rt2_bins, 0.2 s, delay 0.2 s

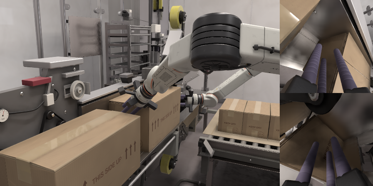R 772 -403 121, 88 47 -1, 47 -88 -1, 41. L 795 113 189, 72 -22 -66, 50 -49 71, 41. Camera 280 1019 513, 43 -87 -23, -90 -44 0

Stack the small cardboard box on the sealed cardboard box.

0 133 136 128 128 128 128 165 129 121 125 128 128 128 165
